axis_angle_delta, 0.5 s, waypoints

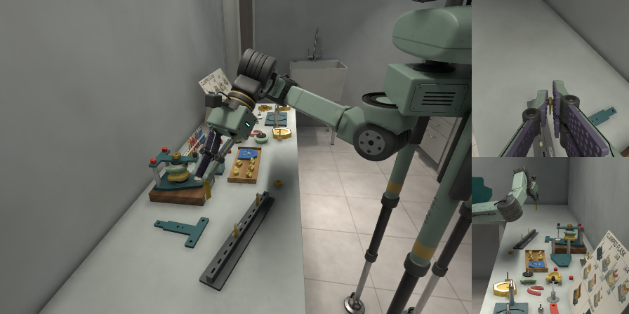R 614 304 240, 31 63 -71, 90 -44 0, 6. Base. Camera 427 691 503, 26 -84 -48, -96 -27 -5

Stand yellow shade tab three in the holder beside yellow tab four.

position: 7.4 -11.7 1.1; rotation: 0.00 0.00 -1.00 40.0; gripper: 0.0
base: 0.0 0.0 0.0
